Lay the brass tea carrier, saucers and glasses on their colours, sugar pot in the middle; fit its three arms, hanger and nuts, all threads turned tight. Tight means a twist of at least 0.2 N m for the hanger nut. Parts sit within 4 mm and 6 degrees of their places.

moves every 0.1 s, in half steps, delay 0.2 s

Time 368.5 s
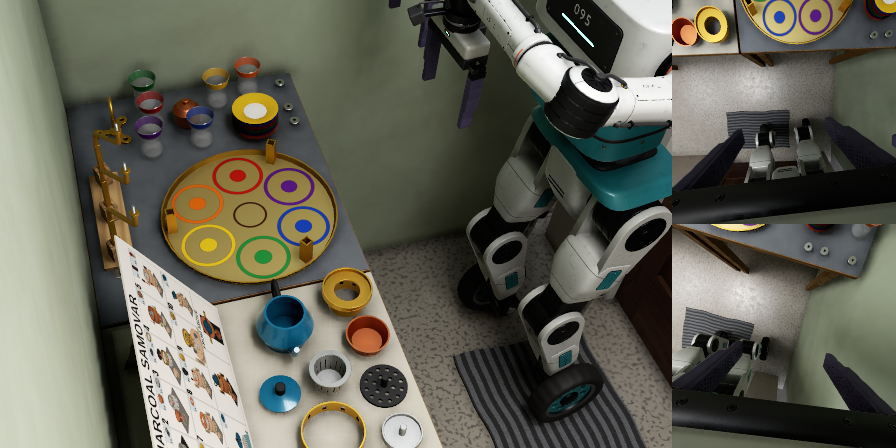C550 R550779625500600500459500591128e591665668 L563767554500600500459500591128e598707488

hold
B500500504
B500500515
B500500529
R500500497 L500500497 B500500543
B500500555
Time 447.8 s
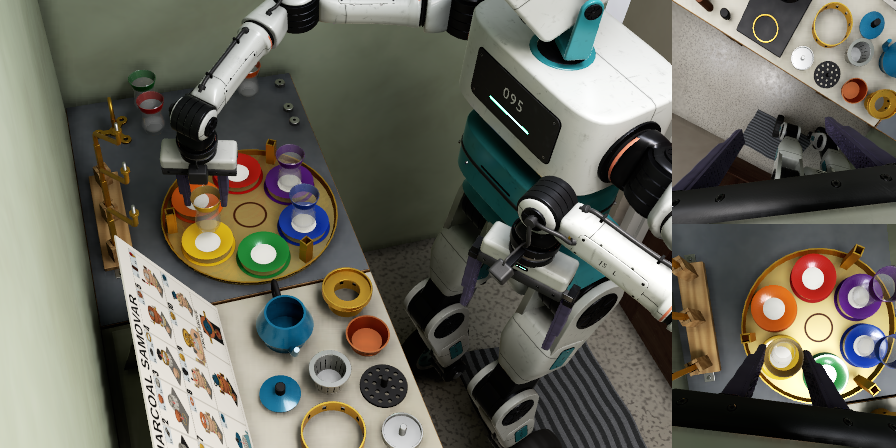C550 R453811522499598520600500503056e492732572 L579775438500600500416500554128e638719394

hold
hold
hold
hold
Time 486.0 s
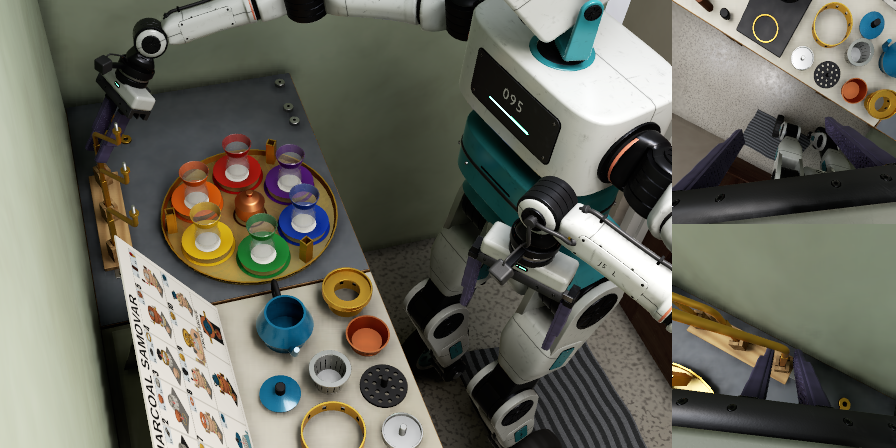C550 R394814554456583465439500579030e496742594 L579775438500600500416500554128e638719394

R499500501500502500470
hold
hold
hold
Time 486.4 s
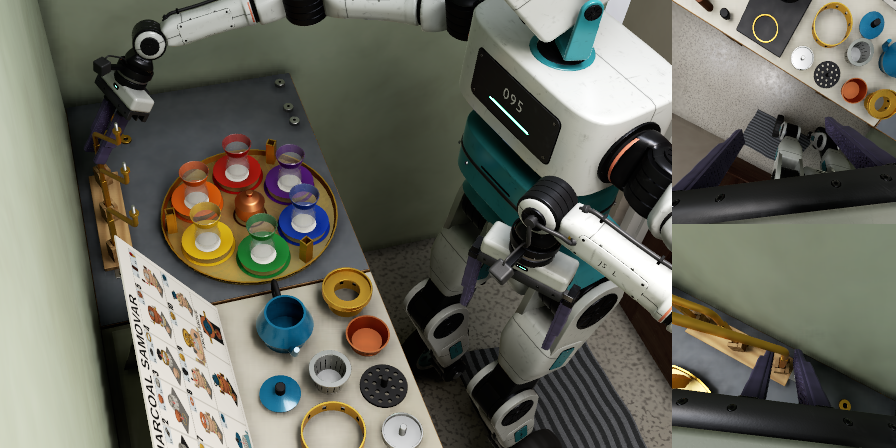C550 R394814554455583466439500579030e496742593 L579775438500600500416500554128e638719394

hold
hold
hold
hold
R501488499
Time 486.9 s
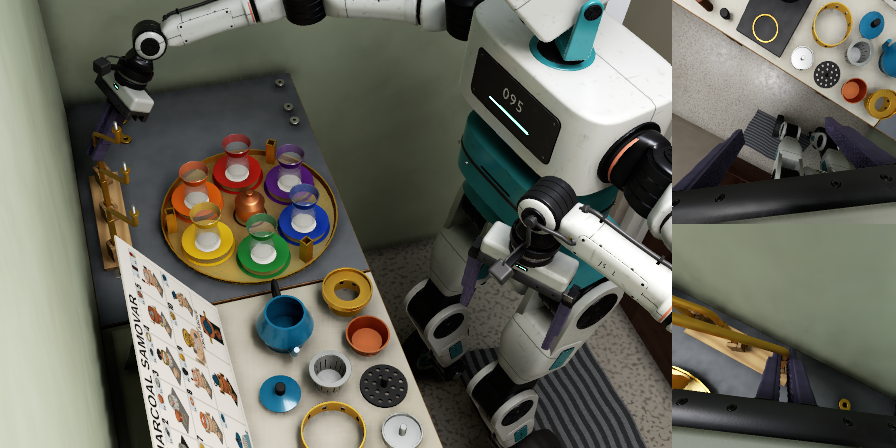C550 R394814554455583466439500580009e496742593 L579775438500600500416500554128e638719394

R501474499
R501452499
R503440497499498501500
R510436493497492500500e499466518
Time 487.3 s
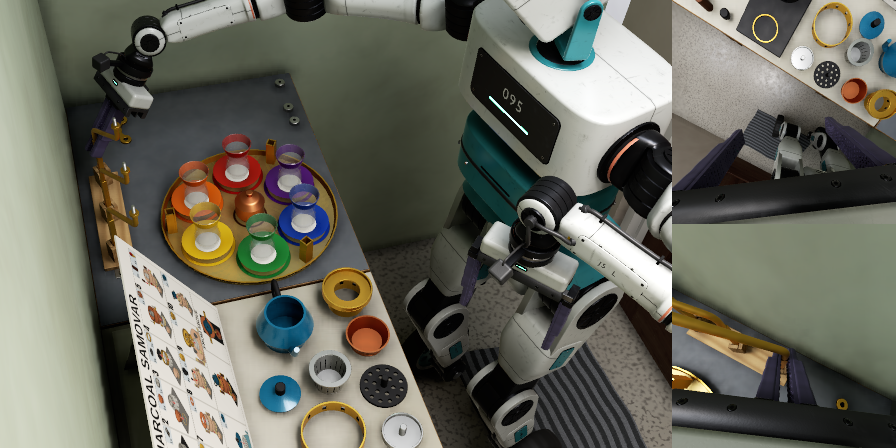C550 R394811554455583466439500579009e496741594 L579775438500600500416500554128e638720394

R521444484499482499500
R540464472500466500500
R558484459500450500500
R569496453500442500500
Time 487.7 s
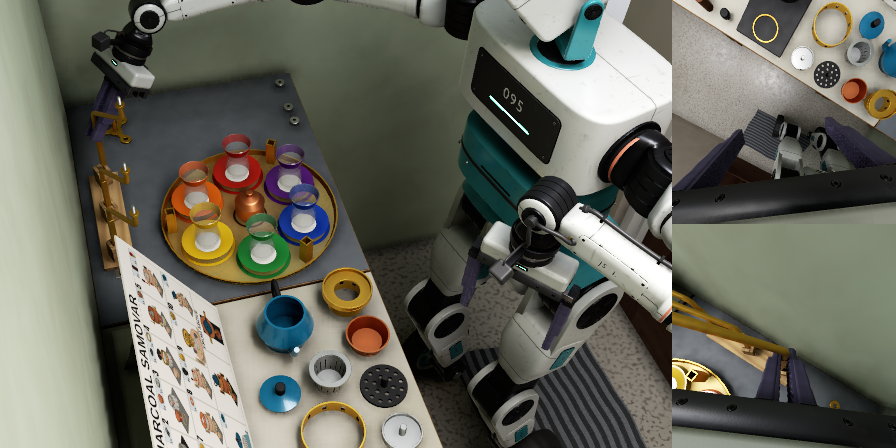C550 R397798551458582461432500573009e496734598 L579775438500600500416500554128e638719394

R575498450499438499500
R578500450499438499500
R578502450500438497500
R576500448501436499500
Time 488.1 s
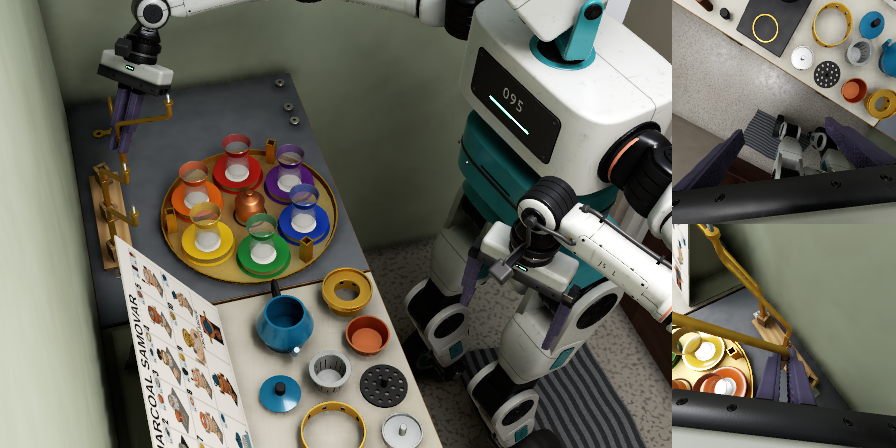C550 R412797541479582447407500537009e497735601 L579775438500600500416500554128e638719394

R574500451500438500500e488498461
R568506457500444500500
R557508466500452500500
R540512478499468499500
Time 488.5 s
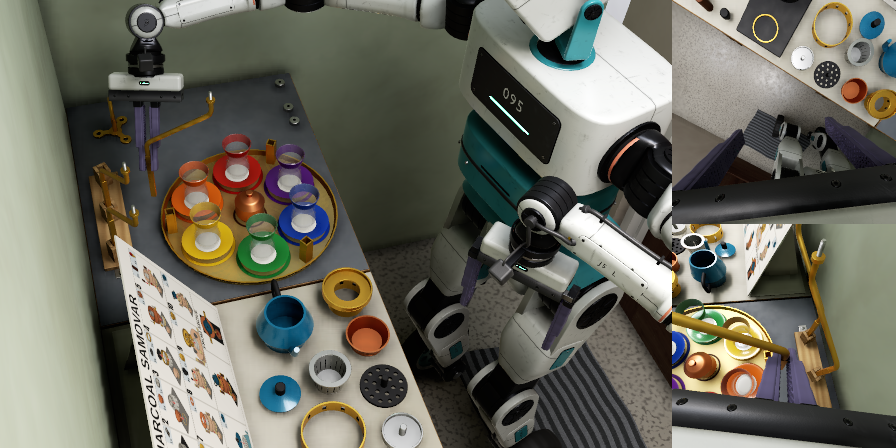C550 R428798529505582444400500491009e495736595 L579775438500600500416500554128e638719394

R521514489501484499500
R508508497501494499500
R501502499500498500500
hold
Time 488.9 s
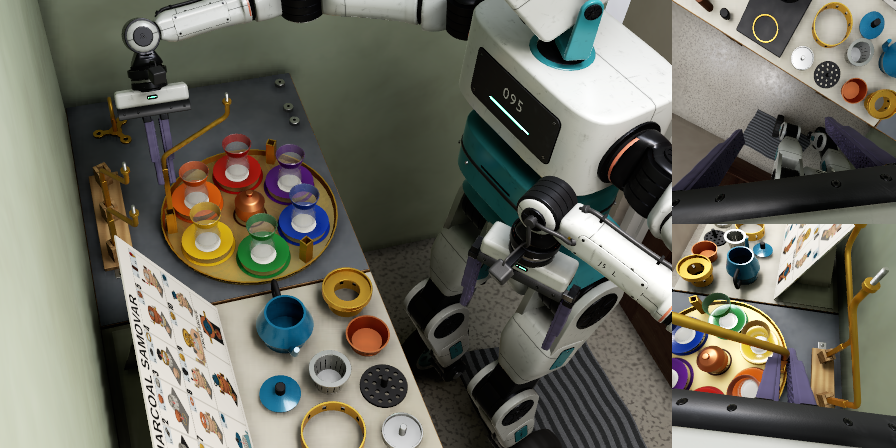C550 R435800525517583446405500470009e494738589 L579775438500600500416500554128e638719394

hold
R499500499
R498502496
R498508496
R498514496
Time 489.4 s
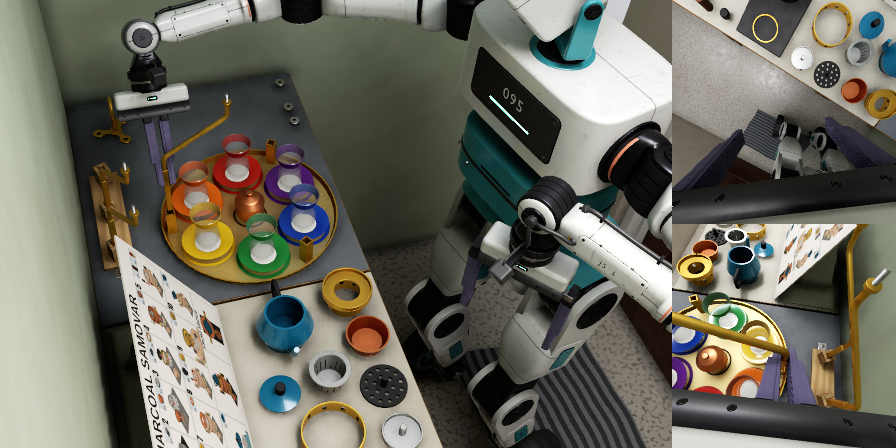C550 R435800525517582446405500470009e494738588 L579775438500600500416500554128e638719394

R499522499
R500530500
R500540500
R500544500
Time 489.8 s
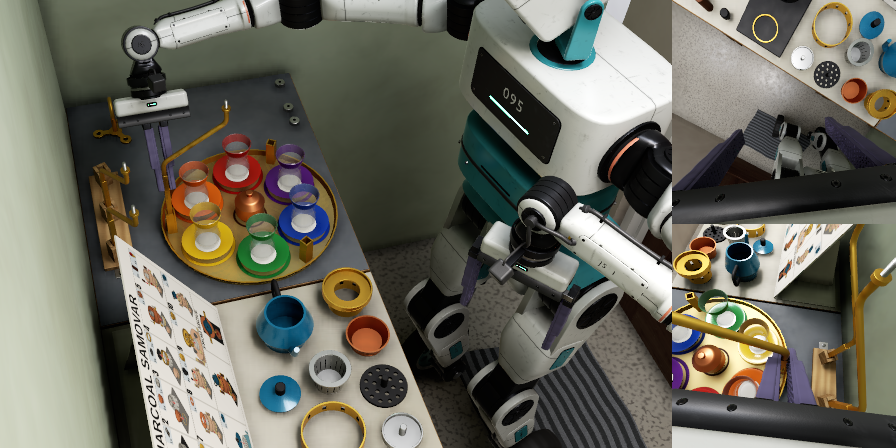C550 R435805524517582446405500470009e494740586 L579775438500600500416500554128e638719394

R500542500
R500536500
R500524500
R500512500
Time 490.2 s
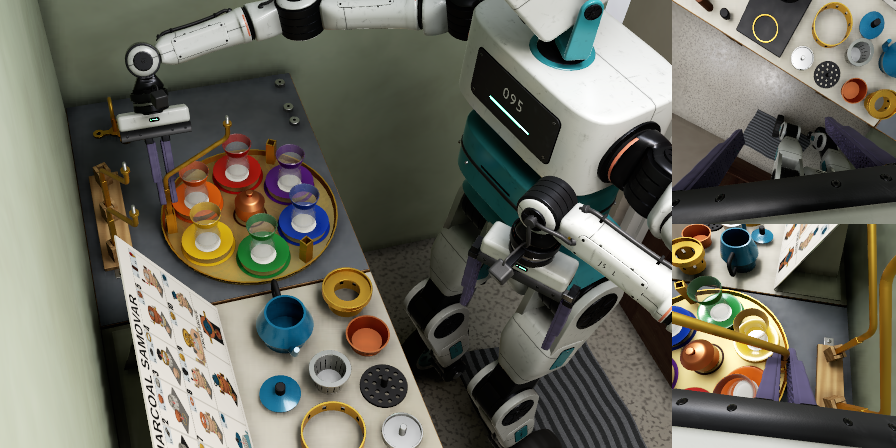C550 R435814524517582446405500470009e494744584 L579775438500600500416500554128e638719394

hold
hold
R500502500500500500515
hold
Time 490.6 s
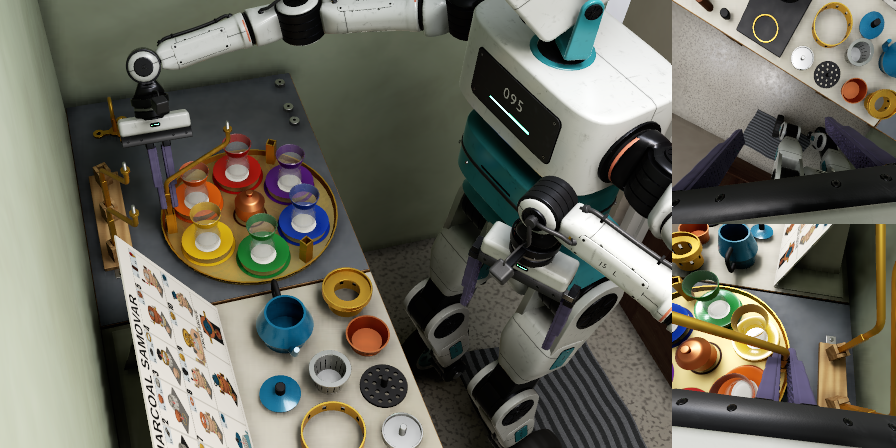C550 R435816524517582446405500470009e494745582 L579775438500600500416500554128e638719394

hold
hold
hold
hold
hold
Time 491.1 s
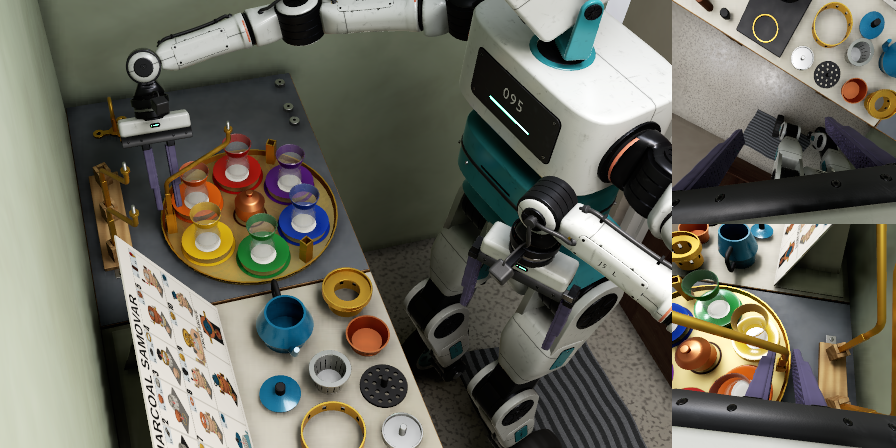C550 R435816524517582446405500470024e494745582 L579775438500600500416500554128e638719394

hold
R497498509
R493492519
R485486533500502500500
R480482542501508499506
R474482536503522500500
R468486525507538501500e505482562
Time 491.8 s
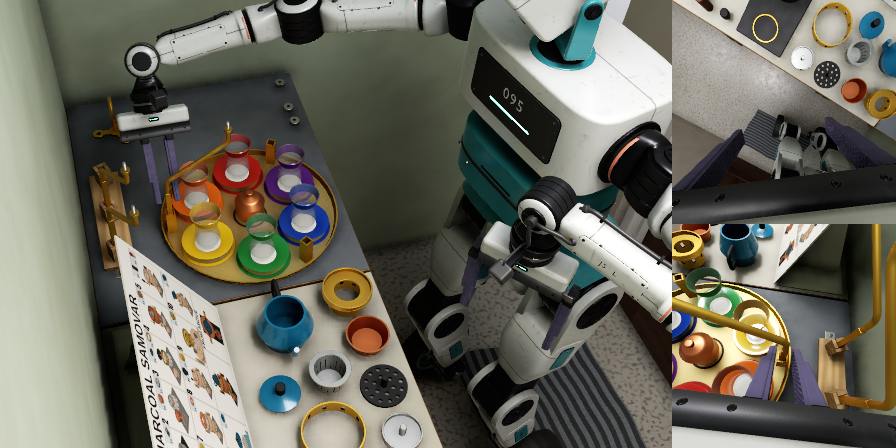C550 R434814528517582446404500470024e494745582 L579775438500600500416500554128e638719394

R464492515510550501500e509476563
R461494507510560501500
R459494503510564498500
R459494503508564497500
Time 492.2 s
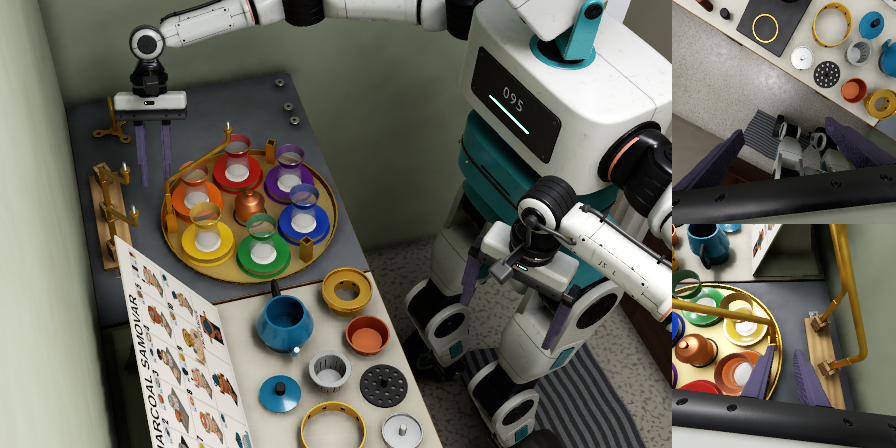C550 R427811534503585448400501496030e495741593 L579775438500600500416500554128e638719394

R459496503508564497500
R459496505510564495500
R459494503510562495500e491474472
R465496502508558494500
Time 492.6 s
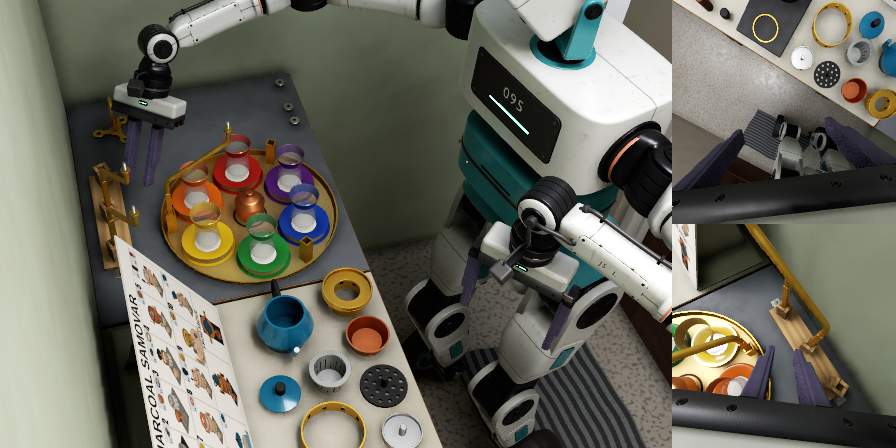C550 R418811535481589458410501543030e496737598 L579775438500600500416500554128e638719394

R473496502504544496500
R483500503503528497500
R493500502503514500500
hold
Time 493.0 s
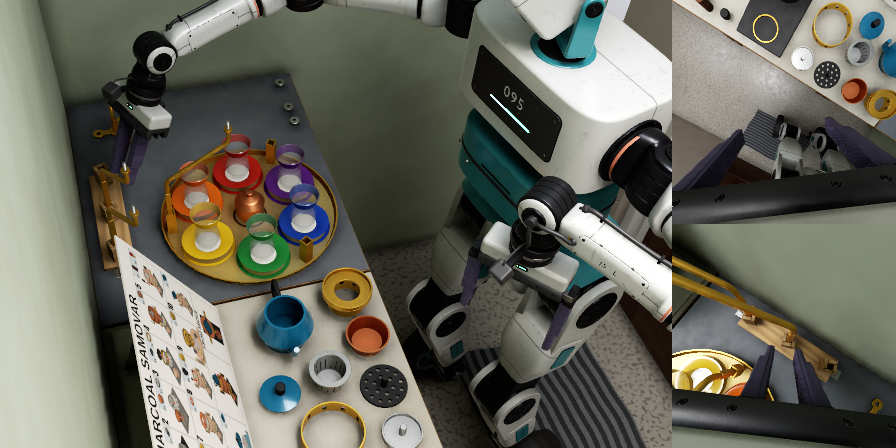C550 R411809536470592473434501575030e494733592 L579775438500600500416500554128e638719393

R500498500500500500500
hold
hold
R491506495
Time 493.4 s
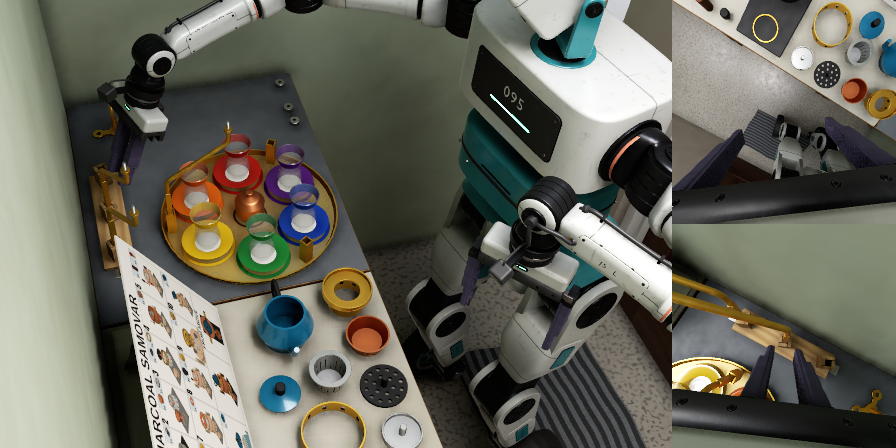C550 R410809536469592476439500579030e494733590 L579775438500600500416500554128e638719393

R484512488
R475518479
R470522477
R475518479
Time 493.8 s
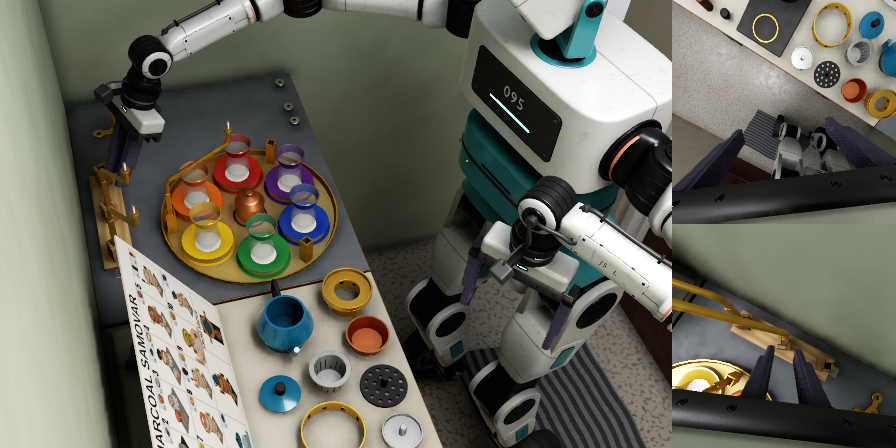C550 R408810535469592476439500579030e493734587 L579775438500600500416500554128e638719393

R483514486
R490506493
hold
hold
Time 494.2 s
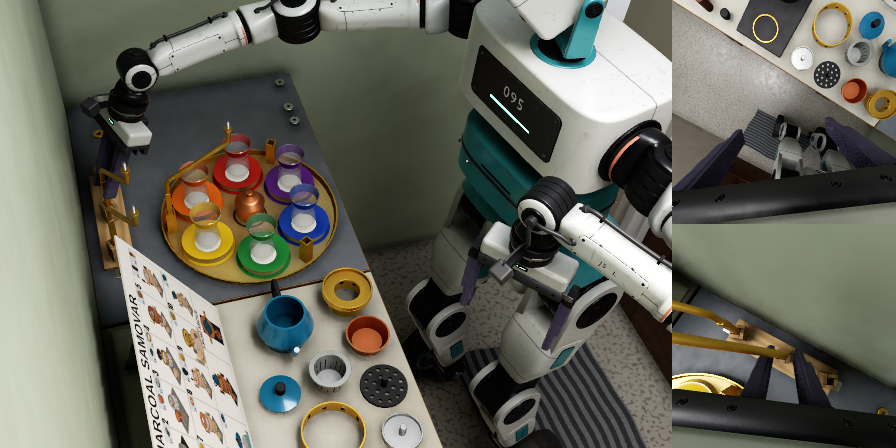C550 R403814531469592476439500579030e493739573 L579775438500600500416500554128e638719393

R499500501500500500470
hold
hold
hold
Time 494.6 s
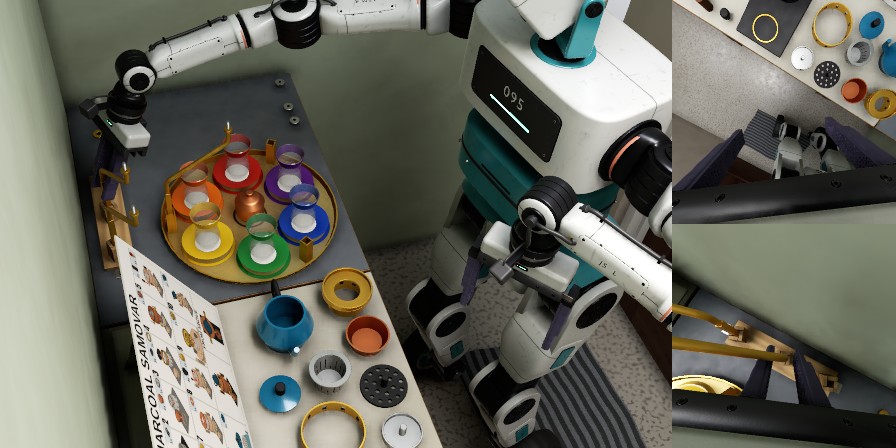C550 R402814531469592476439500579030e493739572 L579775438500600500416500554128e638719393

hold
hold
hold
hold
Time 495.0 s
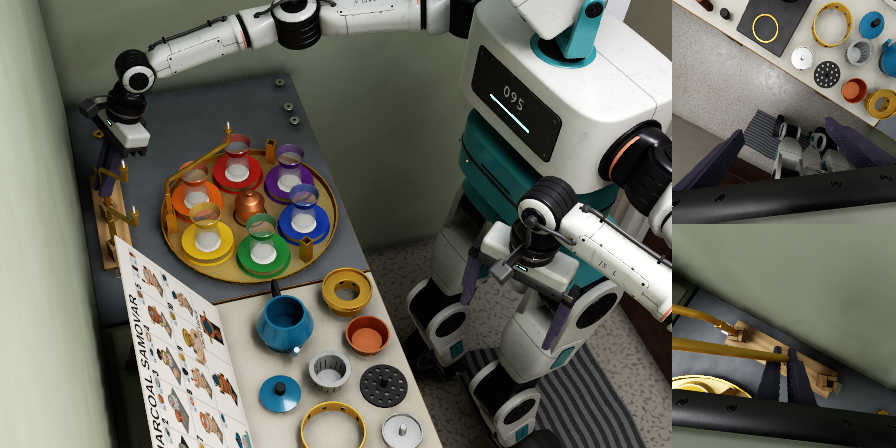C550 R402815531469592476439500579009e493739572 L579775438500600500416500554128e638719393

R503490500
R503474500
R500450500
R503434500
R513426495500490500500
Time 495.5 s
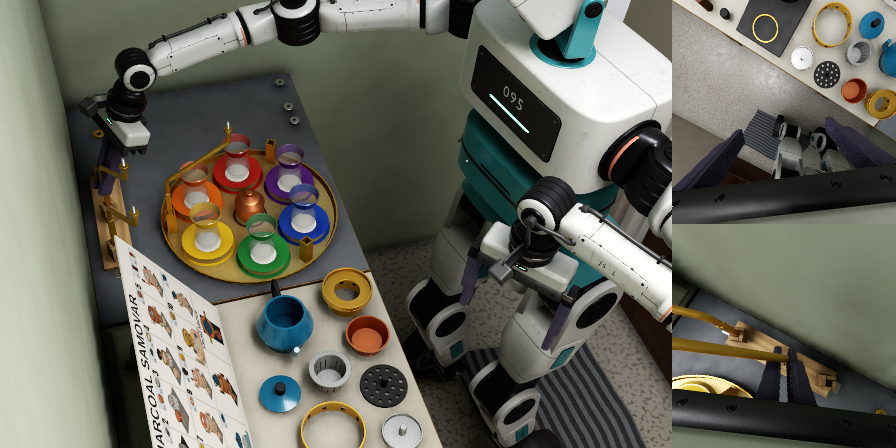C550 R402811531469592476439500579009e492736574 L579775438500600500416500554128e638719393

R525428488499478499500
R545434479499462499500e501464540 Le501500501
R566442471500446500500
R577446468501438499500
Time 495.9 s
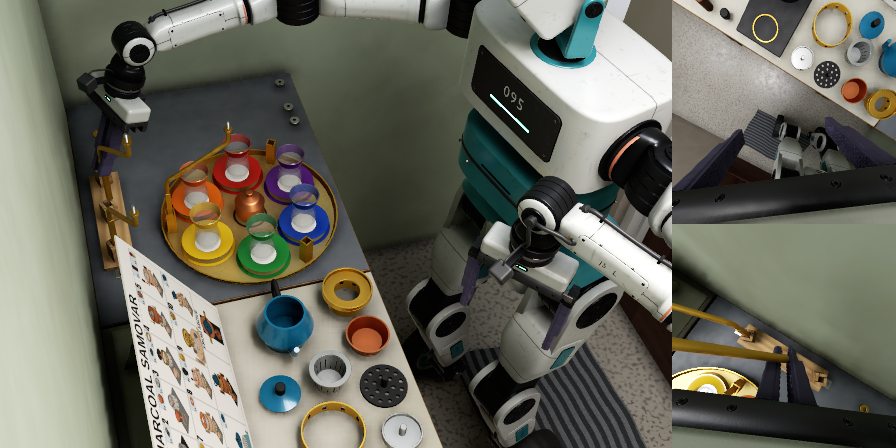C550 R405797530471592474433500574009e492731579 L579775438500600500416500554128e638719393

R578444467500436497500
R580448468500434497500
R581450469499434499500
R584462475499434499500e503488508
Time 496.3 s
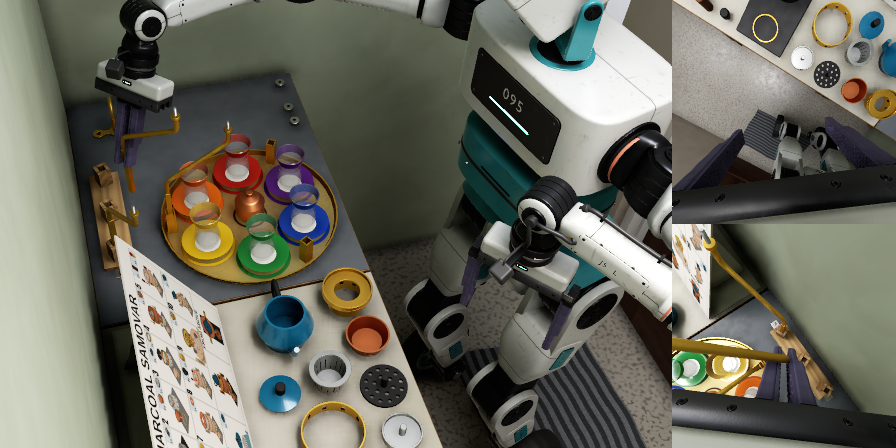C550 R420785523485592465408500539009e493725587 L579775438500600500416500554128e638719394

R587476481499434499500e502490507
R587490483500434497500e501498501
R589498488501434499500e501500501
R589502490501434499500
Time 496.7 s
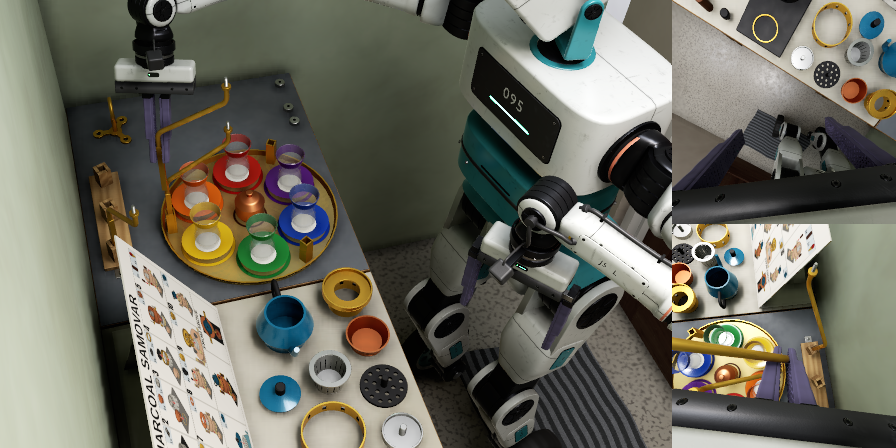C550 R440777517506592461401499483009e494723590 L579775438500600500416500554128e638719394

R589502493499434499500
R589502493500434497500
R589502493501436499500
R589502490501436499500
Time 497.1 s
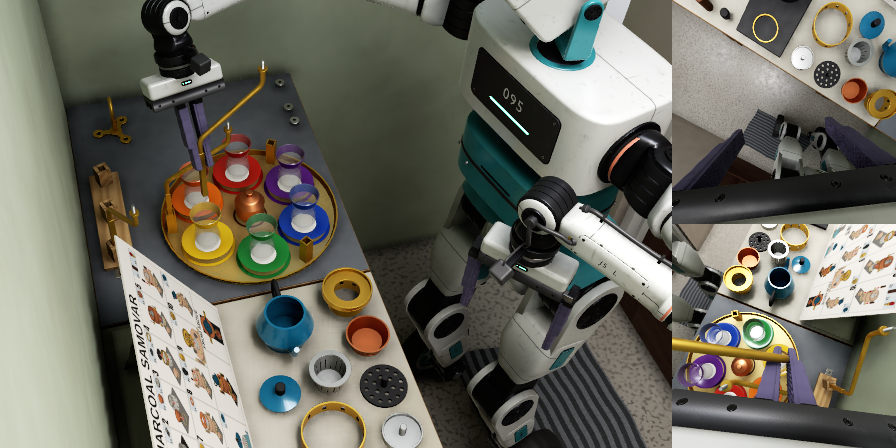C550 R457777514522592468418499443009e494723590 L579775438500600500416500554128e638719394

R586504493500434500500e497496480
R576510495500434500500e496494475
R565518498500436497500
R554530501500436497500
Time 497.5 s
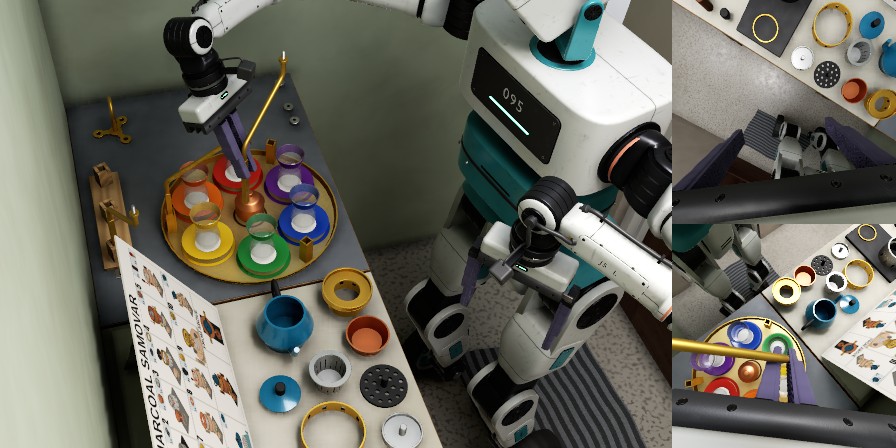C550 R476778512534592483455500411009e493724587 L579775438500600500416500554128e638719394

R544538503500436500500
R540540505500436500500
R537540505500436500500e498514465
R537542505501436501500e499510463
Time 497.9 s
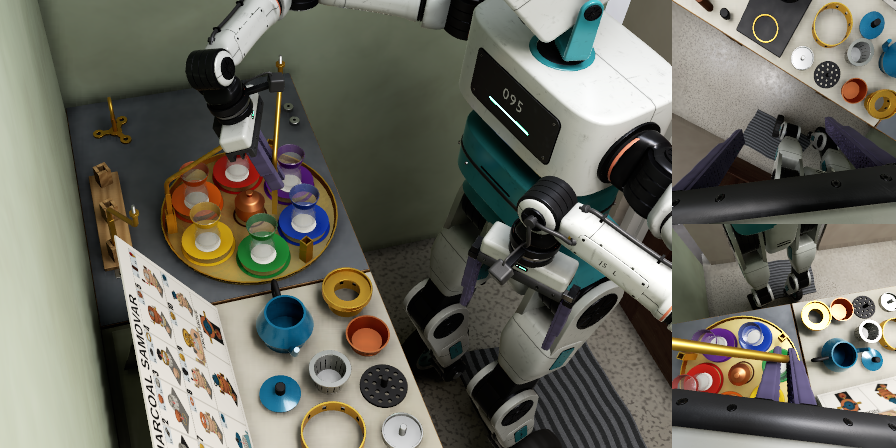C550 R489784512539592501503500400009e492726580 L579775438500600500416500554128e638719394

R537542505501436501500e499510466
R534542505500440500500e501512470
R530540503500446500500
R521532504500464500500
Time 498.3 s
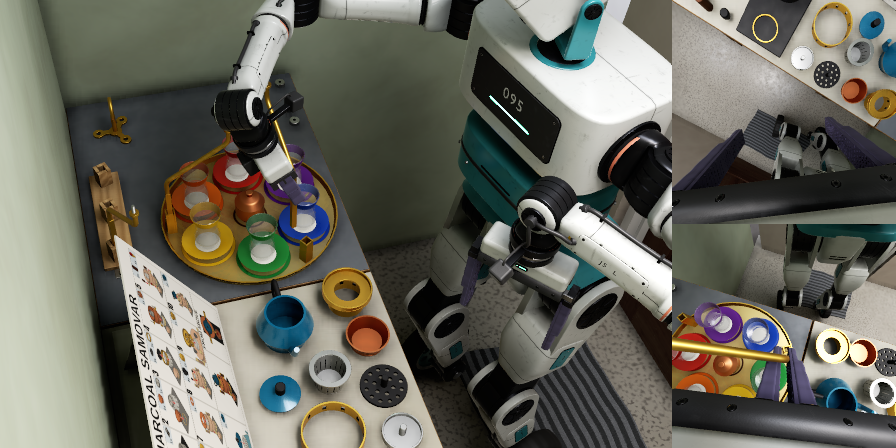C550 R497793513534592520550500413009e492729573 L579775438500600500416500554128e638719394

R511520503500480500500
R504510501
R501504499500498500500
hold
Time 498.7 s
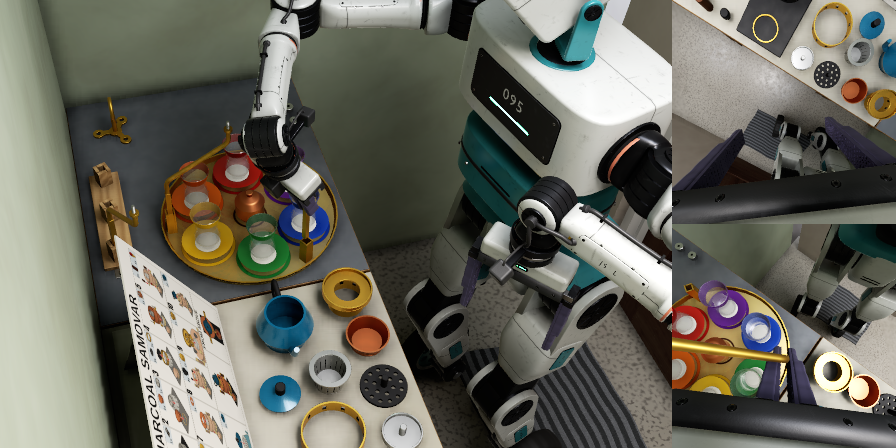C550 R502800514526592529573500432009e492732569 L579775438500600500416500554128e638719394

hold
R500502500
R501506499
R500514497
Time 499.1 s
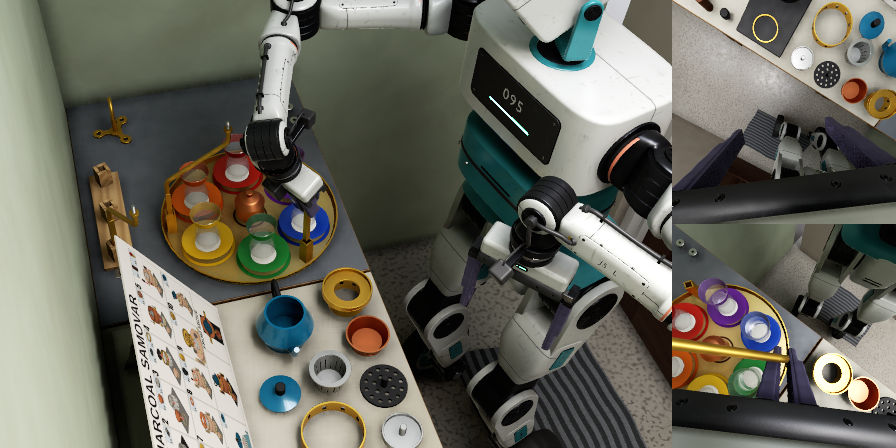C550 R502801513526592529574500433009e492732568 L579775438500600500416500554128e638719394

R500524497
R500536500
R500546500
R500548500
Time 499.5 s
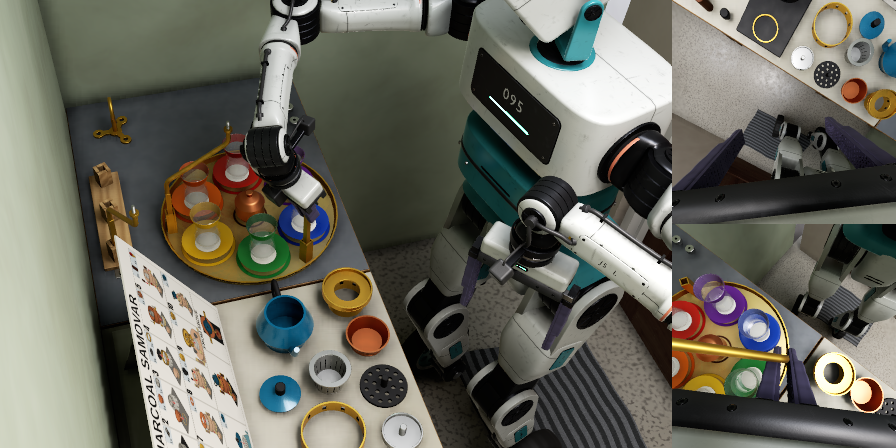C550 R502805513526592529574500432009e492734568 L579775438500600500416500554128e638719394

R500544500
R500532500
R500518500
hold
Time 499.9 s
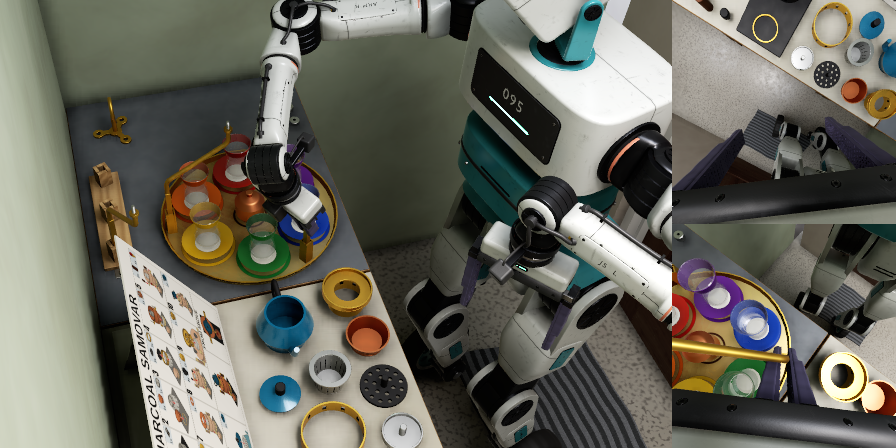C550 R502815513526592529574500432009e493739567 L579775438500600500416500554128e638719394

hold
R500504500500500500515
hold
hold
hold
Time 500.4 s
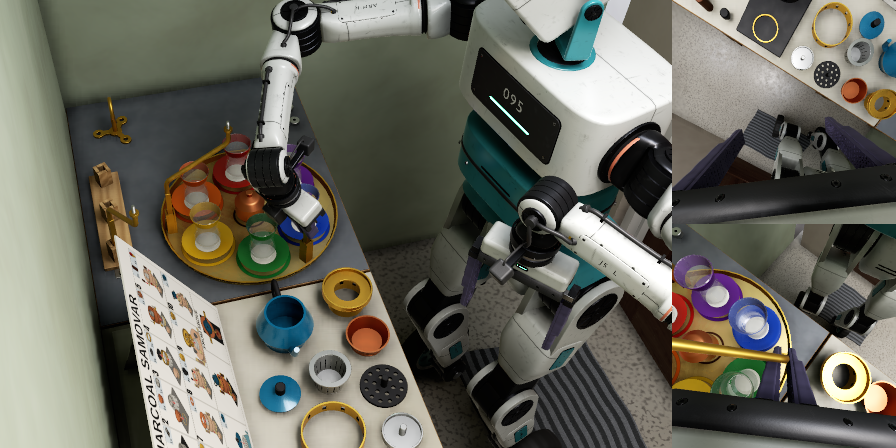C550 R502816513526592529574500433009e493740567 L579775438500600500416500554128e638719394

hold
hold
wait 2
R494494492
R485488483
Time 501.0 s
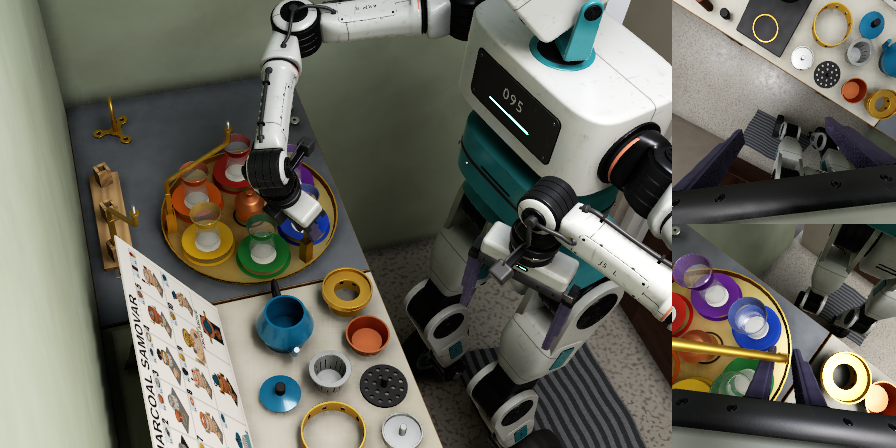C550 R502817513526592529574500433024e493740567 L579775438500600500416500554128e638719394

R475476474e502484474
R469464468500504500506e502476466
R465454476500516500500
R463454487500530500500
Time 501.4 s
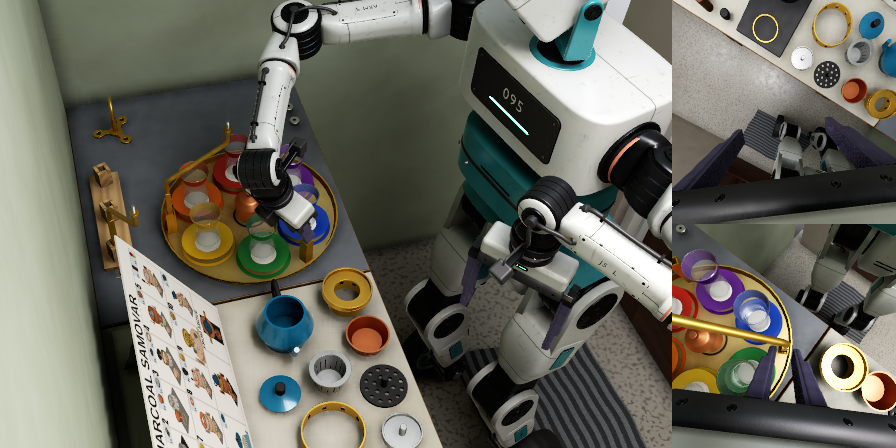C550 R498813509527592529573500432024e493739564 L579775438500600500416500554128e638719394

R456466497500546500500
R451484503500560500500
R446496504500566500500
R445500503499568501500e495500528
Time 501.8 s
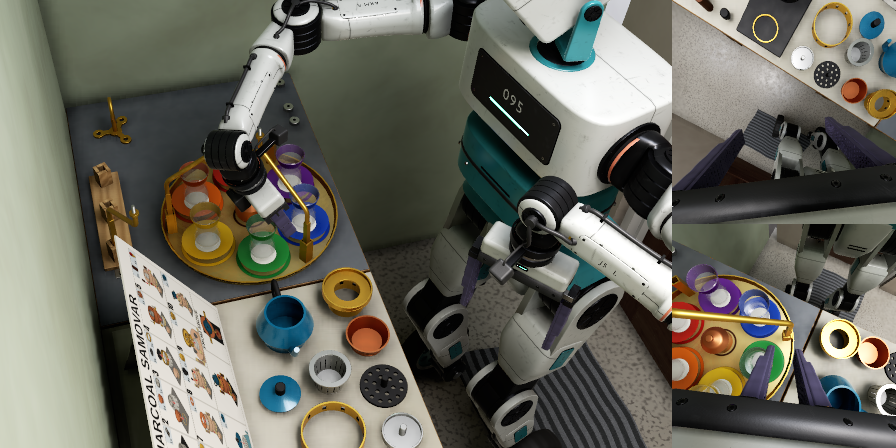C550 R489804507534592520552500415030e493735562 L579775438500600500416500554128e638719394

R443500502501568501500e498494526
R442500503501568501500
R443500502500568500500
R445500503499568501500
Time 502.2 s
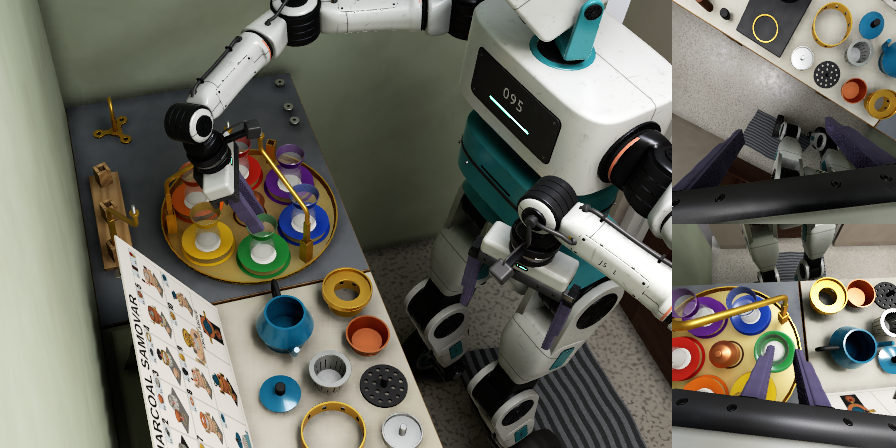C550 R477804508539592502503500400030e492735568 L579775438500600500416500554128e638719394

R445500503499566501500
R444502504500566500500
R442500503500568500500e501494534
R443500502501568501500
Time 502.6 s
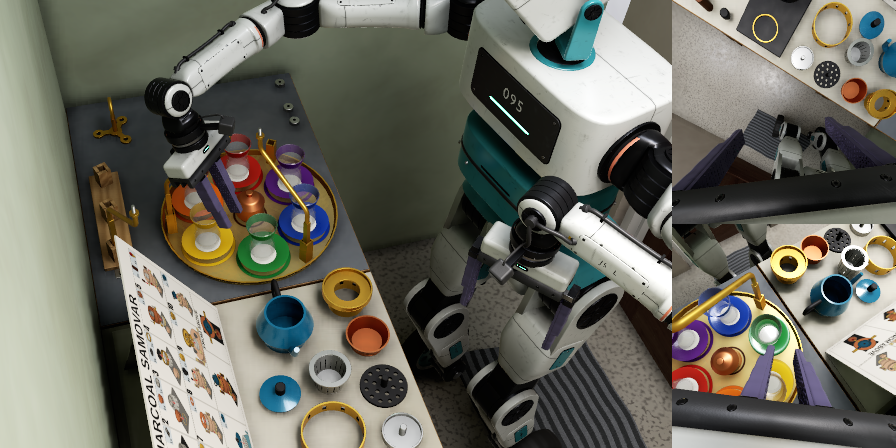C550 R465804509535592482453500411030e492736575 L579775438500600500416500554128e639719394

R445498503501568501500
R445500503500568500500
R444502504500568500500
R443502502499568501500
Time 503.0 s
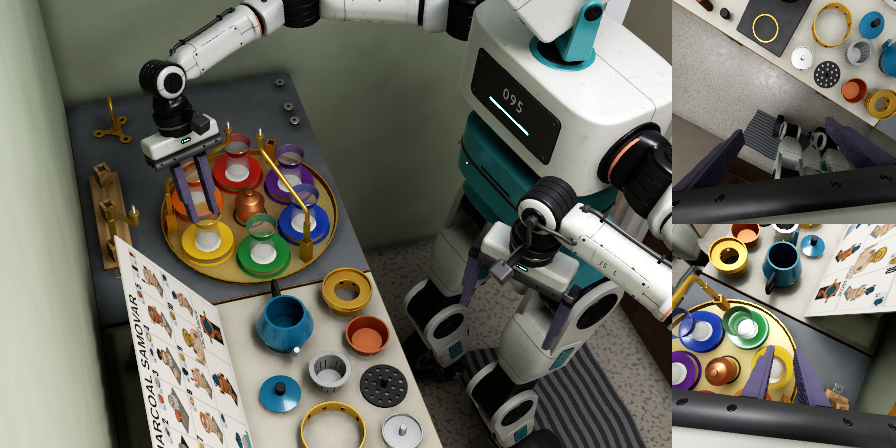C550 R452804509521592468416500446030e493735582 L579775438500600500416500554128e639719394

R443502502499568501500e502492521
R442504503500568500500e503488514
R442508503500570500500
R442514503500570500500
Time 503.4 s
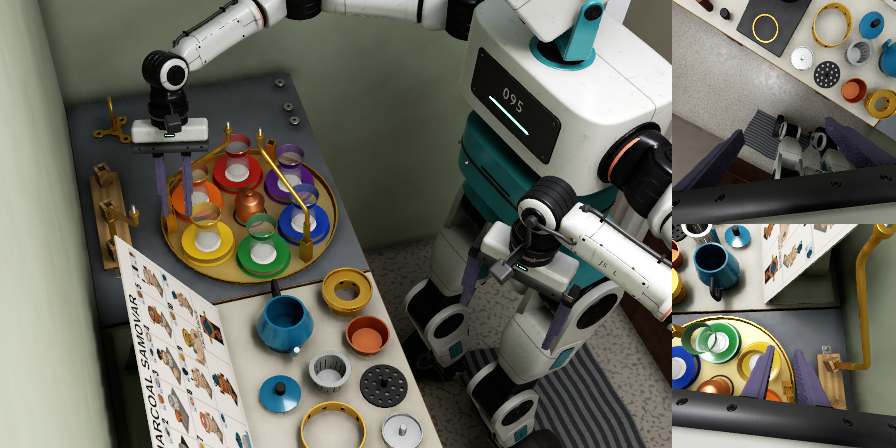C550 R440804510502592461400500495030e493735587 L579775438500600500416500554128e638719394

R443512502500568500500
R445512503500568500500
R446512504500566500500
R449512504500562500500e498494468
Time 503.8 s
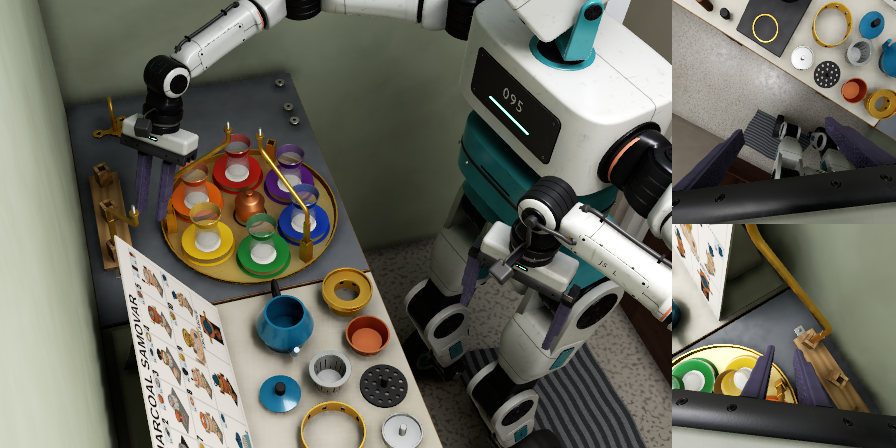C550 R428807511483592465411500545030e493734587 L579775438500600500416500554128e638719394

R462508503501548501500e498490468
R476504502501530501500
R489504503500514500500
hold
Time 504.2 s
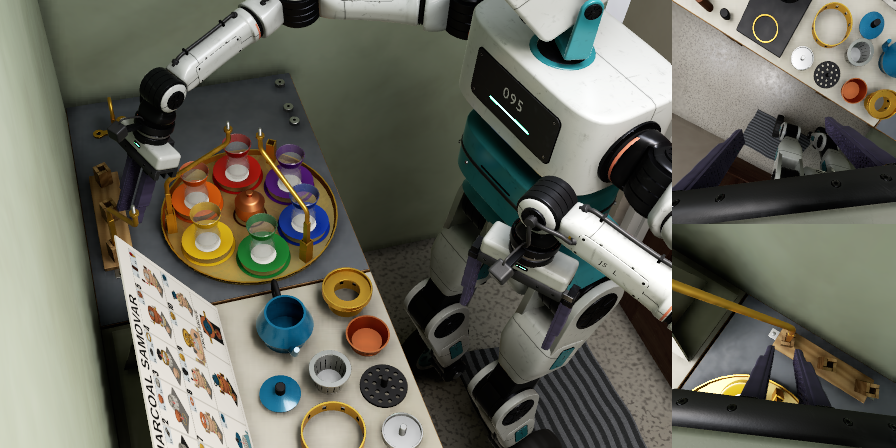C550 R418809512470592475436500577030e492733580 L579775438500600500416500554128e638718394

hold
hold
R493504493
R484510488
R477518481
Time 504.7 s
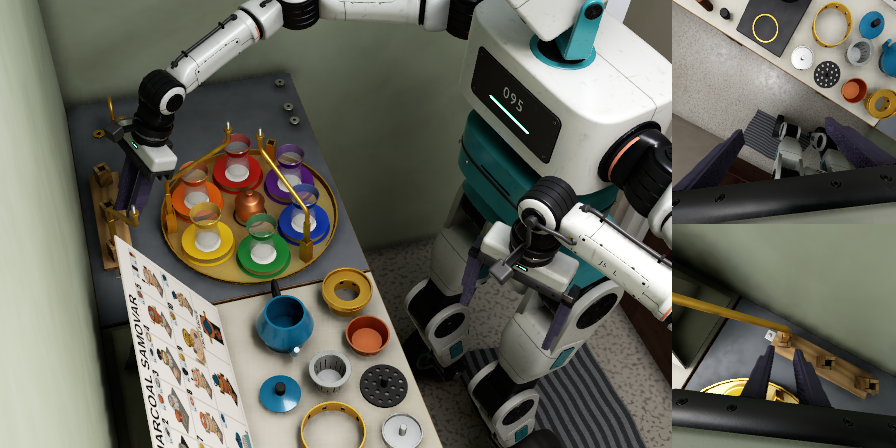C550 R417810512469592476439500579030e492733578 L579775438500600500416500554128e639718394

R471520478
R475516479
R484512485
R490506493
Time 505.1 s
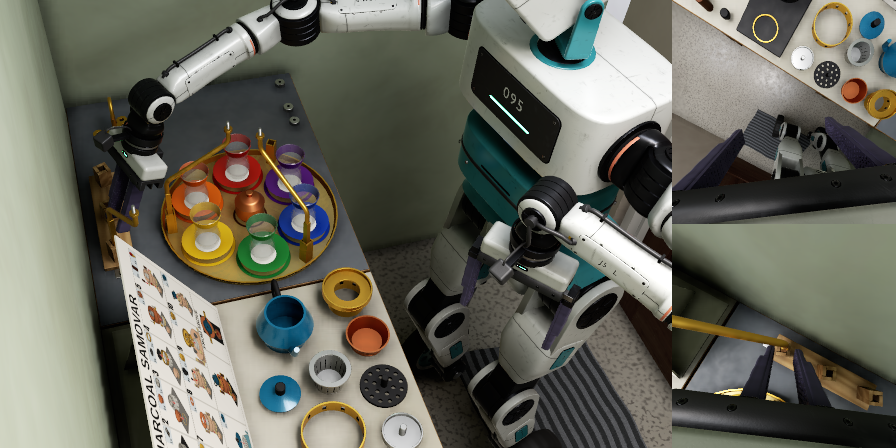C550 R412813509470592476439501579030e492737569 L579775438500600500416500554128e639718394

hold
hold
R500500500501500501470
hold
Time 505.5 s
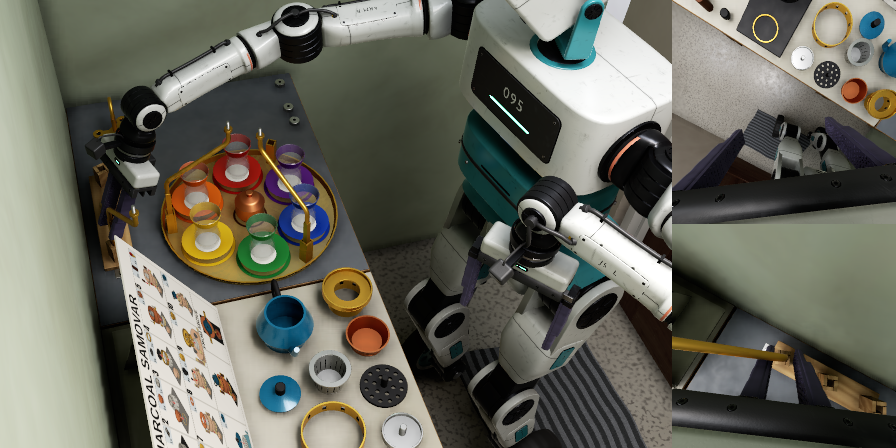C550 R410814507470592476439500579030e493739562 L579775438500600500416500554128e639718394

hold
hold
hold
hold
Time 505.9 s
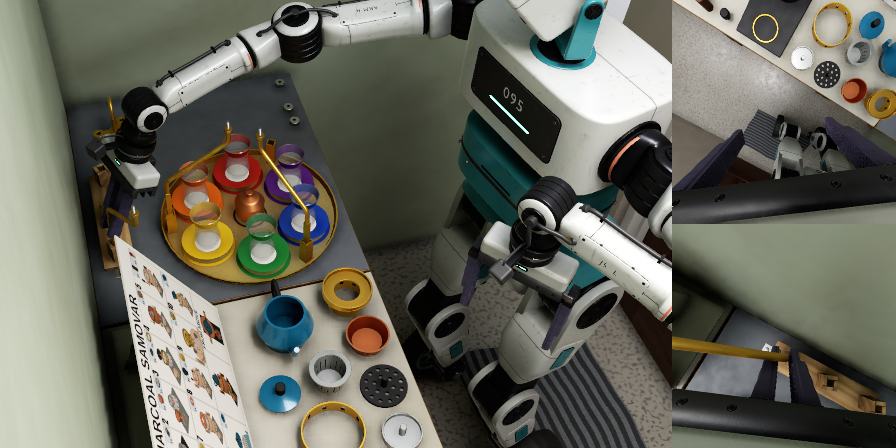C550 R410815507469592477439499579010e493739562 L579775438500600500416500554128e639718394

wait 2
R500488500
R500474500
R500452500
R501436501
R509430511
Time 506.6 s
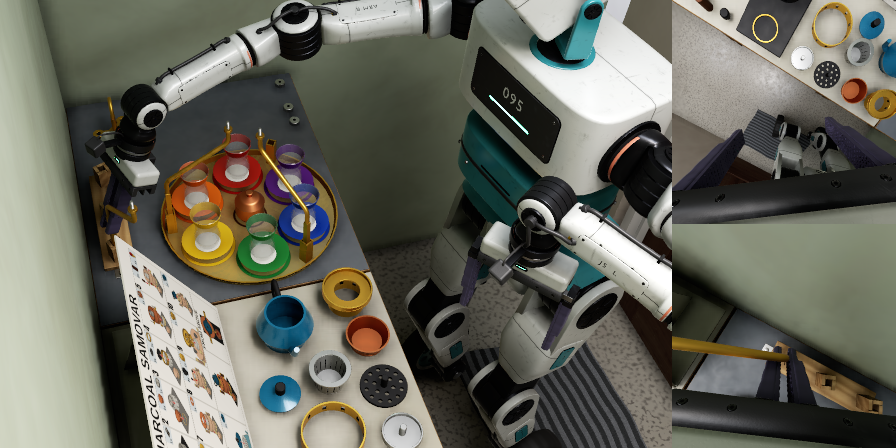C550 R410811507469592477439499579009e493736564 L579775438500600500416500554128e639718394

R516434524499500499500
R531444546e497460588 Le500502500
R546454562499500499500e506462610
R556462575499502499500e513470614
